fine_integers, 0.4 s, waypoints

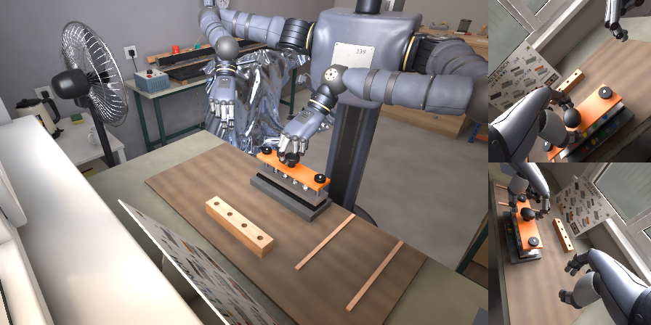R 443 -238 180, 0 1 -100, 87 50 0, 36, tips 15 21 125, 24 72 125, 6 72 125, -10 40 66, -22 40 59. L 458 -9 152, -1 -1 -100, -94 35 1, 47, tips 15 -16 125, 24 -78 125, 6 -78 125, -10 -40 66, -21 -39 59. Base. Camera 1083 280 596, -67 -48 -57, -58 81 -1
44268,-23761,18046,-15696,-27199,-92,3577,1462,2124,12466,2357,7191,12533,604,7212,12542,-986,4008,6572,-2164,3959,5924,45753,-870,15182,17859,-25730,7,4668,1499,-1597,12472,2382,-7761,12546,594,-7769,12501,-957,-3977,6579,-2103,-3946,5918,0,0,0

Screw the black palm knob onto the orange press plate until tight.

44389,-23818,18071,-15695,-27199,-102,3665,1480,2133,12468,2451,7217,12537,683,7187,12543,-987,4010,6586,-2145,3960,5928,46032,-916,15182,26882,-16166,-33,4608,1515,-1671,12469,2384,-7764,12566,597,-7749,12502,-964,-3975,6535,-2082,-3942,5919,-17,0,-9
